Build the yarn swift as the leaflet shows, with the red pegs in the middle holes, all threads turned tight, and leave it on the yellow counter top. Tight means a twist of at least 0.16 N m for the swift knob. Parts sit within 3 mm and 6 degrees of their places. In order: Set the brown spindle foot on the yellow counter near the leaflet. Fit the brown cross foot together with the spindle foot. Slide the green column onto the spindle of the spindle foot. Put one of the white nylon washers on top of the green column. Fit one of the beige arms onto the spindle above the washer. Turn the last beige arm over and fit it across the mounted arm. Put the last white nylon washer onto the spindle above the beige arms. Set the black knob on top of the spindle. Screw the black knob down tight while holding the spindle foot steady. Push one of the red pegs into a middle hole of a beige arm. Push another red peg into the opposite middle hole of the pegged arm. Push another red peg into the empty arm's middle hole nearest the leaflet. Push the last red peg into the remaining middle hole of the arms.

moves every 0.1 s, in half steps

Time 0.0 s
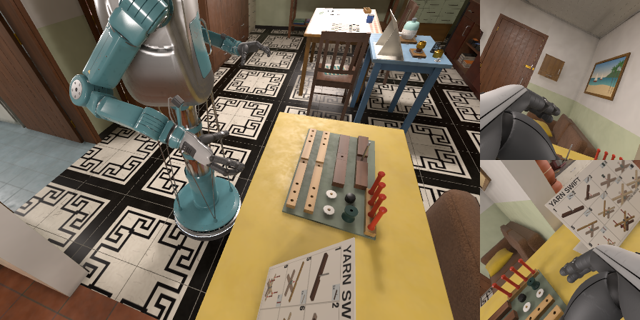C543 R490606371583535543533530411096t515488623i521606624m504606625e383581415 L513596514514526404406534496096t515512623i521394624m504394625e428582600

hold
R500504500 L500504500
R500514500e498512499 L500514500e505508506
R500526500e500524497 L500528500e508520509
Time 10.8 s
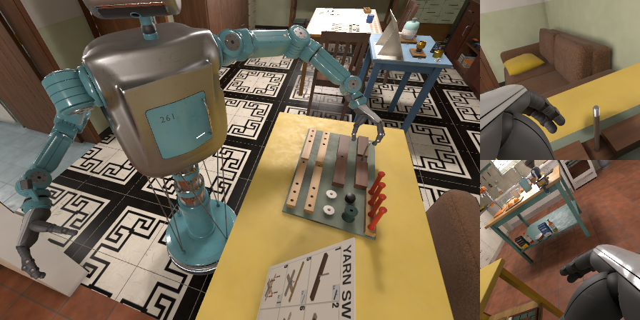C543 R373643318584535459448530420096t515488623i521606624m504606625e343612430 L619652430480586453408500539061t515491624i521415625m504415625e552577494

L505526504
L502508501
hold
hold
hold
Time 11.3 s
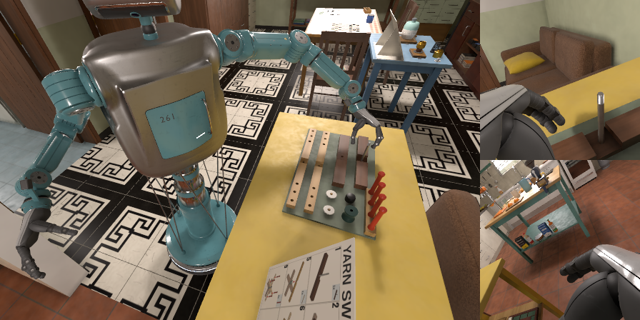C543 R373643318584535459448530420096t515488623i521606624m504606625e343612430 L620655430481587454408500539061t515491624i521415625m504415625e552580493

hold
hold
Le496512505
hold
Le492518507
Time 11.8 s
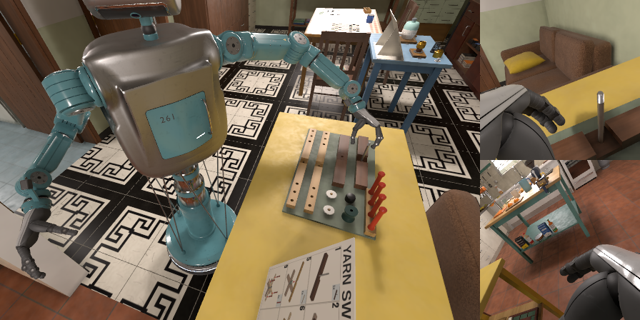C543 R373643318584535459448530420096t515488623i521606624m504606625e343612430 L620655430481587454408500539061t515491624i521415625m504415625e552581494

L501498498
Le494520505
Le491524506
Le491526506
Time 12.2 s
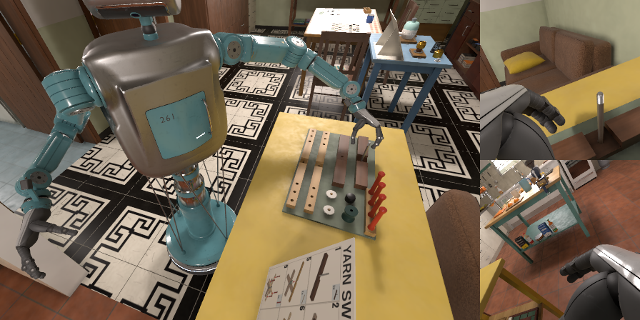C543 R373643318584535459448530420096t515488623i521606624m504606625e343612430 L620655430480587454408500539061t515491624i521415625m504415625e550585495

Le489526504
Le490528503
Le489532502
Le486538499
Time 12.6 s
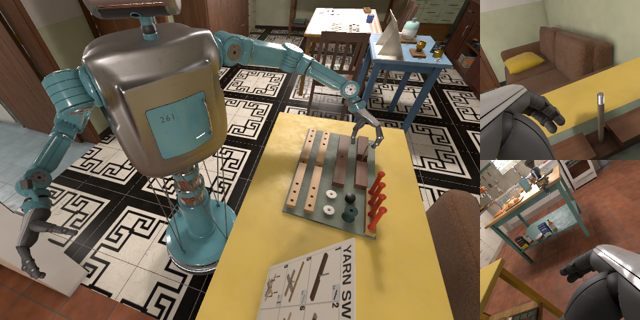C543 R373644318584535459448530420096t515488623i521606624m504606625e343612430 L620655430480587454408500539061t515491624i521415625m504415625e548591496

Le485542496
Le482544494
hold
hold
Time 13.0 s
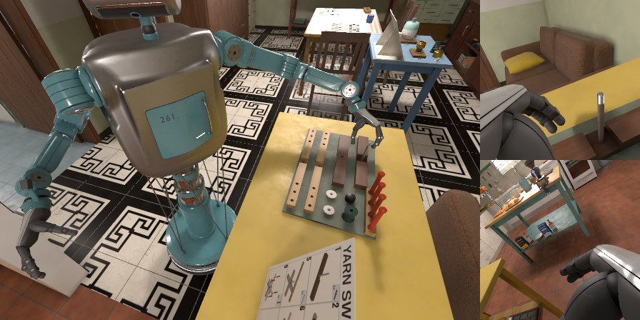C543 R373643318584535459448530420096t515488623i521606624m504606625e343612430 L620655430481587454408500539061t515491624i521415625m504415625e545599495

hold
L502508491t500495500i500505500m500505500
L502520484
L500528480i500505500m500505500
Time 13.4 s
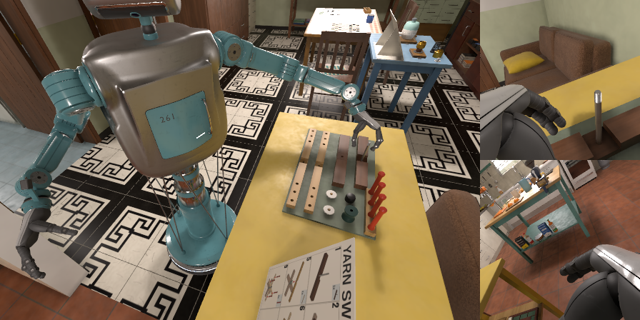C543 R373643318584535459448530420096t515488623i521606624m504606625e343612430 L620658428480586454408500539053t515487625i521419625m504419625e545600493

L497532480502500501500t500496500i500505500m500505500
L498530486498500503500t500496500i500505500m500505500
L499524492495500504500t500496500i500505500m500505500
L498514496t500496500i500505500m500505500
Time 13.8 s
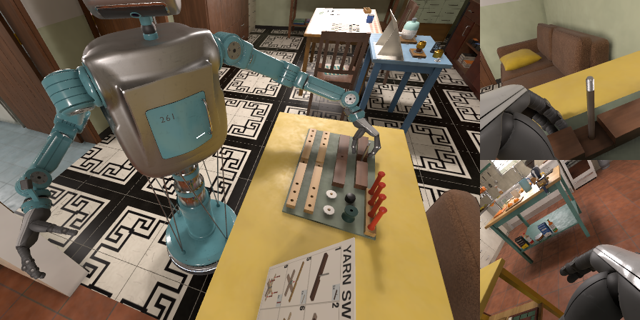C543 R373643318584535459448530420096t515488623i521606624m504606625e343612430 L619663425479585452408499539043t515483625i521425625m504425625e545605488

Lt500496500i500505500m500505500
L498502499501500498500t500496500i500505500m500505500
Lt500496500i500506500m500505500
L500502500503500500500t500495499i500504499m500502499
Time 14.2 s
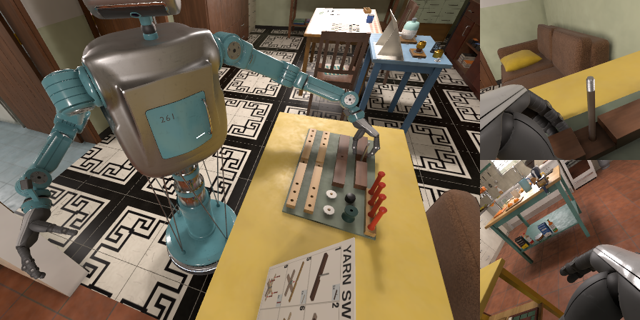C543 R373643318584535459448530420096t515488623i521606624m504606625e343612430 L619663425480586453408500539037t516481625i521429626m504429626e545605488

L500502500503500500500t501482496i500510497m500505498
L500500500503500500500t502470491i499517495m500508497
Lt502475493i499515496m500507498
L500490500t502477494m500508498
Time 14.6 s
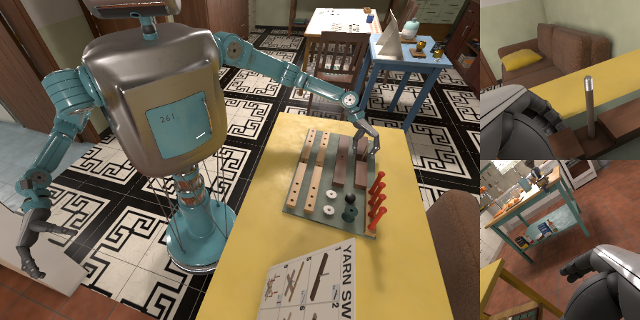C543 R373643318584535459448530420096t515488623i521606624m504606625e343612430 L619663425480586454408499539034t515479624i521430625m504429625e545605488

L499478502
L495458504
L484444508498498499500
L468432513494498498500t502476494i500516496m500509498e479468562
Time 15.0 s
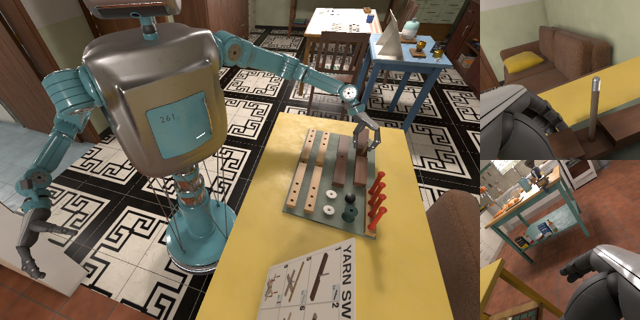C543 R373643318584535459448530420096t515488623i521606624m504606625e343612430 L617654426481586453408500538034t515479624i520429625m504429625e545599494

L451430516491498498500t502473492i500518495m500510497e461488566
L436430515490496500500t503470491i500520494m500511497e446502565
L424430508490496500500t503468489i499521493e442504561
L414440491492496501500m501511496
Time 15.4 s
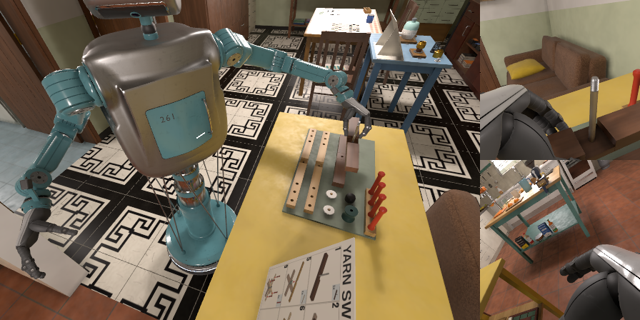C543 R373643318584535459448530420096t515488623i521606624m504606625e343612430 L603639428483583447407504536034t515479624i520430625m504430625e535598508

L407458468494496501500
L407478448
L408492436
L410498430
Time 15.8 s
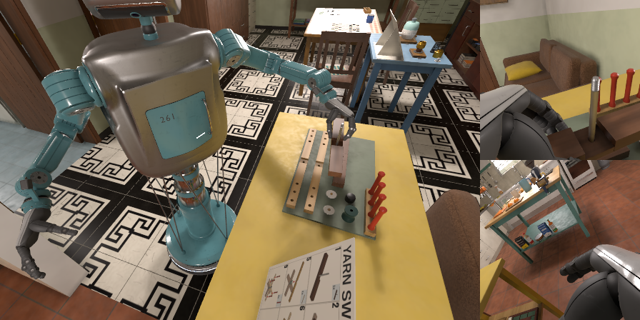C543 R373643318584535459448530420096t515488623i521606624m504606625e343612430 L583636417484583446406504534034t515478624i520430625m504430625e527601512

L412500427499500504500
L412500427
L411500428
L411500428
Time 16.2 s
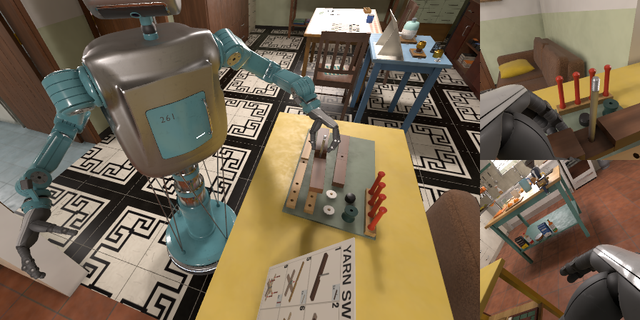C543 R373643318584535459448530420096t515488623i521606624m504606625e343612430 L564636402483583446406503534034t515478624i520430625m504430625e528608507

L413500430
L414502428500500503500
L414502428
L411500428
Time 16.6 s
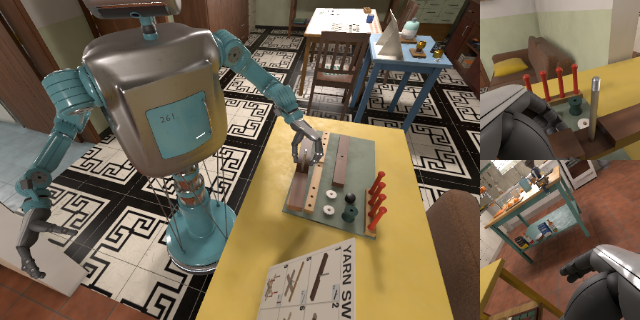C543 R373643318584535459448530420096t515488623i521606624m504606625e343612430 L546636387482583447406502533034t515478624i520430625m504430625e528620493

L411500428
L414504428500502503500e476554405
L415512426e468548406
L424528428e458542419
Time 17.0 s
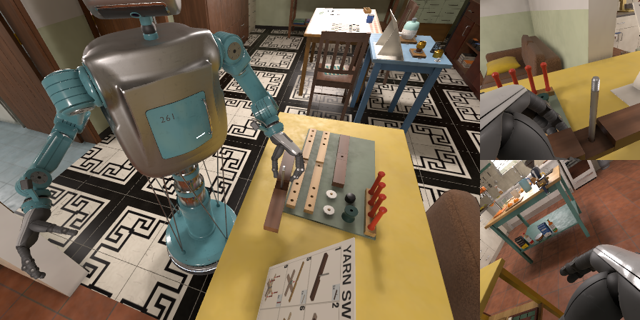C543 R373643318584535459448530420096t515488623i521606624m504606625e343612430 L527638371481583447406500534034t515478624i520430625m504430625e523632472

L437550430499500502500e453534440
L458572436498500503500e456524462
L478588446e464518481
L490586463e472512494
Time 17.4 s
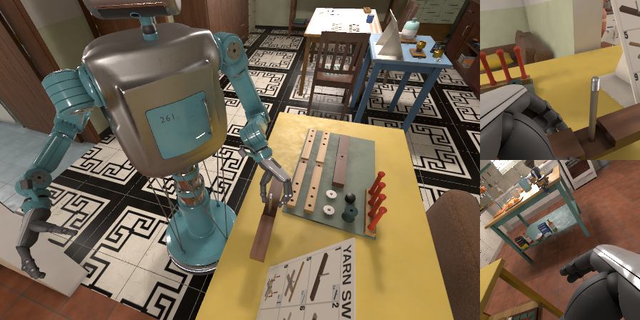C543 R373644318584535459448530420096t515488623i521606624m504606625e343612430 L519654359481582447406500534034t515478624i520430625m504430625e514638462

L497568480e483506502
L500542493e491502506
L502518501e496500505
Le499500504
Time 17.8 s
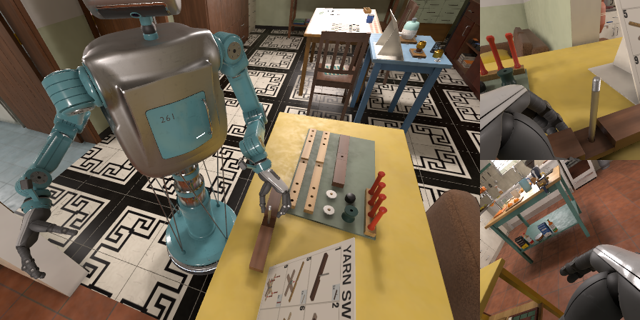C543 R373643318584535459448530420096t515488623i521606624m504606625e343612430 L519661357480582446406500534034t515478624i520430625m504430625e511639463

hold
hold
hold
L502500501498498499500
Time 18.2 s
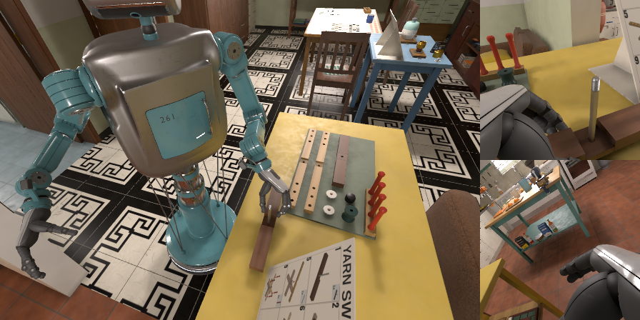C543 R373643318584535459448530420096t515488623i521606624m504606625e343612430 L519661357480582446406500534034t515478624i520430625m504430625e511639463

hold
hold
hold
L503506500499502502500
L504514498497502500500
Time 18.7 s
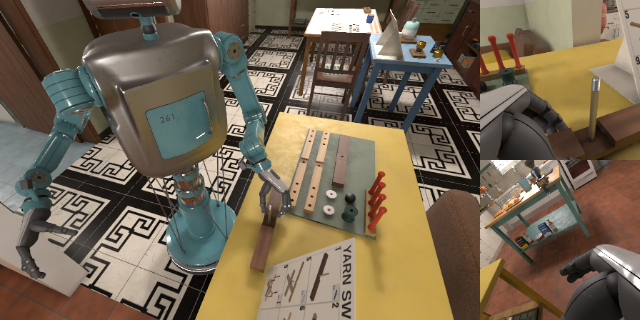C543 R373643318584535459448530420096t515488623i521606624m504606625e343612430 L519662357481582446406500534034t515478624i520430625m504430625e511639463

L504520498496502499500
L504518498
L504510498497500500500
hold
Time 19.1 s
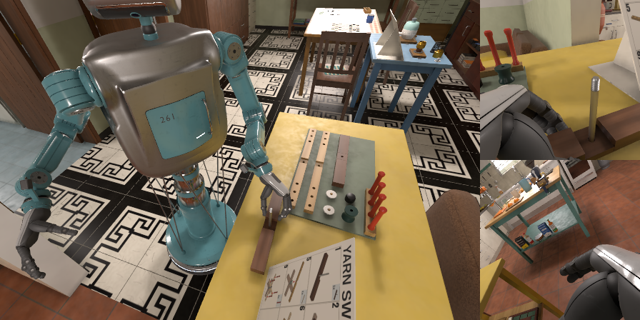C543 R373643318584535459448530420096t515488623i521606624m504606625e343612430 L520665356480580444406501534034t515478624i520430625m504430625e511639464

hold
L500500500502500501500t501476494i500516496m500508498
Lt500492499i500506499m500503500
L499498502501500498500t500501500i500499500m500499500
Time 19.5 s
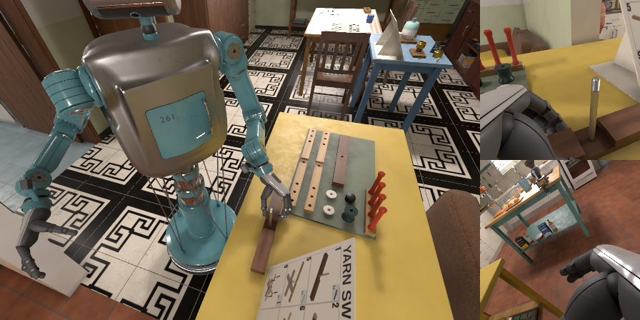C543 R373643318584535459448530420096t515488623i521606624m504606625e343612430 L520665356480581444406500534035t515479624i520430625m504429625e511639464

L500494503t500501500
L504480511t500501500i500498500m500498500
L510460520499500502500t500501500i500498500m500498500
L523440532t500505500i500494500m500494500e536484522
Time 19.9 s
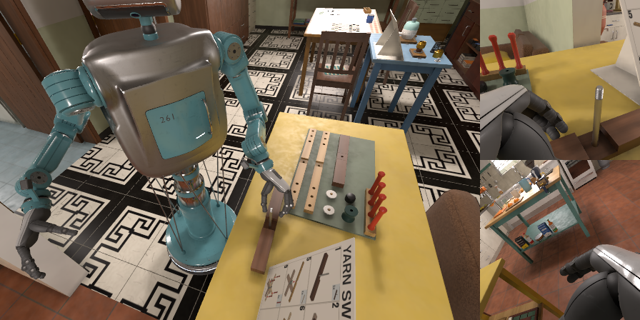C543 R373643318584535459448530420096t515488623i521606624m504606625e343612430 L521661358480581444406501534039t515481624i520427625m504427625e512638466

L536426542501502498500t500509500i500489500m500489500e550476527
L550422550504502498500t500509500i501490500m500490500e556468532
L558430556i501493500m500493500e558460539
L568448563506500499500
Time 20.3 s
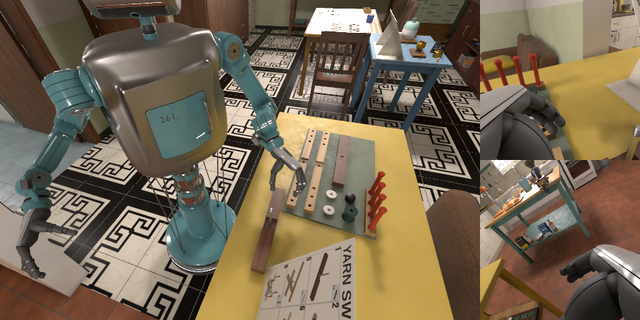C543 R373643318584535459448530420096t515488623i521606624m504606625e343612430 L531645369481582446406501535059t515490625i521416625m504416625e523632473

L577468570507502498500
L580484573507502498500
L582494574506500499500
L582498574507500498500e530420583
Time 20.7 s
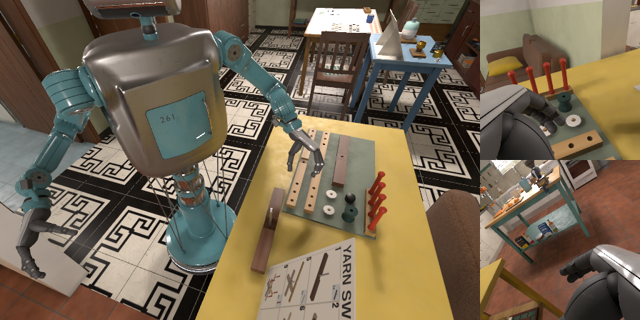C543 R373643318584535459449530420096t515488623i521606624m504606625e343612430 L548641384481584450407500536061t515491625i521415625m504415625e533619489

L581500576507502498500
L581500576507502498500
L582500574
L582498574505500496500
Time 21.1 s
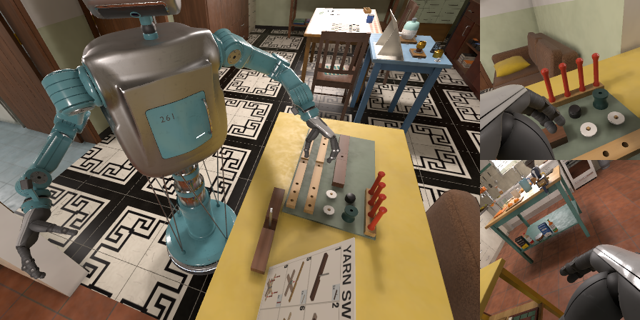C543 R373643318584535459449530420096t515488623i521606624m504606625e343612430 L565641400481587453407500537061t515491625i521415625m504415625e536601504

L582500574507500498500
L582500574507502498500
L582504574507502498500
L581512576507500498500
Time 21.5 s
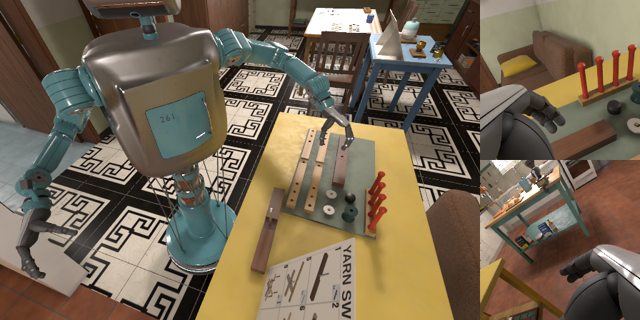C543 R373643318584535459449530420096t515488623i521606624m504606625e343612430 L583641416482589458408500538061t515491625i521415625m504415625e535592511

L578524573507500498500
L574538568505500496500
L566548559505500496500
L549546544
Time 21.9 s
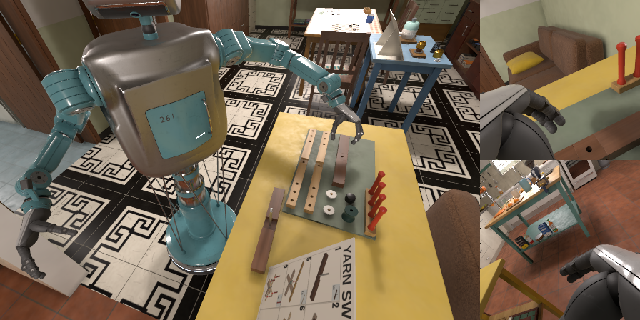C543 R373643318584535459448530420096t515488623i521606624m504606625e343612430 L599649430484591461408500538061t515491625i521415625m504415625e536590511

L533534530504500498500e516492489
L515520516
hold
hold
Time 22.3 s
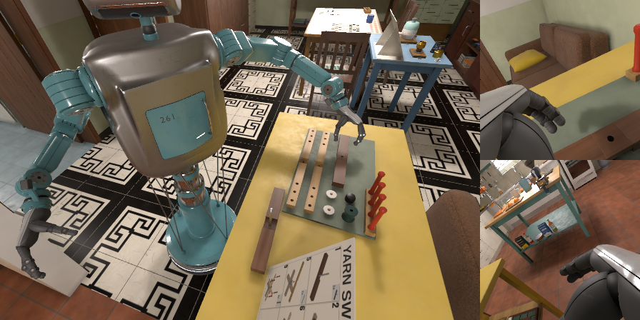C543 R373643318584535459448530420096t515488623i521606624m504606625e343612430 L603653434484591462408500538061t515491625i521415625m504415625e538589510

hold
hold
hold
L498500499
L497500498
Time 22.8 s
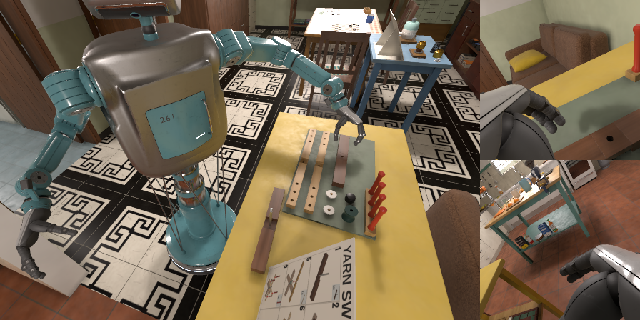C543 R373643318584535459448530420096t515488623i521606624m504606625e343612430 L603653434485591463408500538061t515491625i521415625m504415625e538589510

hold
hold
hold
Le496512499
Le487534498
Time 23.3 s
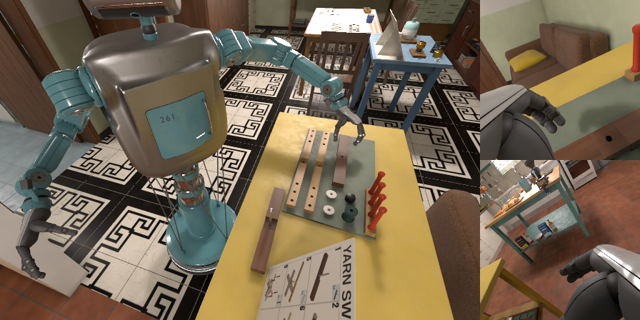C543 R373643318584535459448530420096t515488623i521606624m504606625e343612430 L603653434485591463408500538061t515491625i521415625m504415625e537590510

Le479554494
Le476562489
Le475562484
Le477558480
